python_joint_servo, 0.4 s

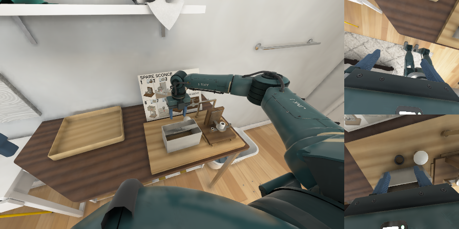R joints 85 35 -94 80 -93 83 -134, 537 -196 141, 0 0 -100, -1 -100 0, 64. L joints 114 72 -79 124 -63 112 -121, 311 293 378, 0 0 -100, 0 -100 0, 110. Torso joints 458. Base. Camera 109 -25 571, 70 -23 -68, -31 -95 0
right.servo_j([1.487, 0.617, -1.646, 1.398, -1.615, 1.441, -2.343])
right.gripper.move(0.064)
left.servo_j([1.992, 1.253, -1.385, 2.172, -1.104, 1.963, -2.115])
left.gripper.move(0.110)
torso.move(0.458)
base.move(0.000, 0.000, 0.000)

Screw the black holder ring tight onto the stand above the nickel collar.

right.servo_j([1.474, 0.588, -1.645, 1.366, -1.618, 1.425, -2.355])
